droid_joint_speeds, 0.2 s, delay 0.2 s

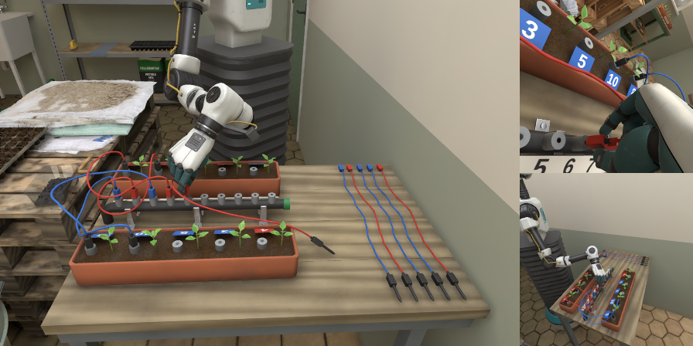R joints 9 23 88 -21 -92 54, 393 -499 105, -27 -19 -94, 43 -90 6, 7, tips 12 32 124, 16 62 126, 7 45 64, -10 42 57, -23 41 52. Torso joints 439. Base. Camera 1033 -824 586, -63 56 -53, 65 76 1

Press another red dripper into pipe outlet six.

[-0.43, 0.47, 0.36, 0.60, 0.39, 0.53, 0.93, 0.000, 0.000, 0.000, 0.000, 0.000, 0.000, -0.005, 0.001, 0.027, 0.000, 0.005, -0.010, 0.006, -0.003, 0.010, 0.000, 0.000, 0.000, 0.00]
